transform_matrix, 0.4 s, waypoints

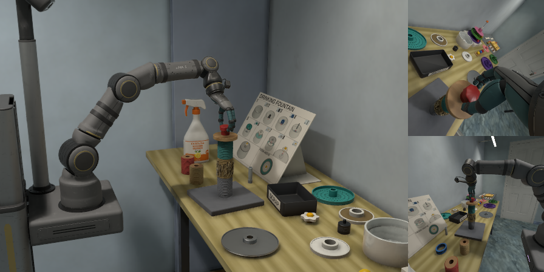R 557 -8 275, 0 0 -100, 17 -99 0, 47, tips 13 9 105, 17 69 105, 4 69 105. Base. Camera -48 -1522 722, 31 91 -28, 94 -33 0
matrix: 0.986 0.168 0.004 0.557 0.168 -0.986 0.004 -0.008 0.005 -0.003 -1.000 0.275; gripper: 0.047; thumb: 0.013 0.009 0.105; index: 0.017 0.069 0.105; middle: 0.004 0.069 0.105
base: 0.000 0.000 0.000

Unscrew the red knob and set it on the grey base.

matrix: 0.995 0.102 0.001 0.555 0.102 -0.995 -0.002 -0.007 0.001 0.002 -1.000 0.275
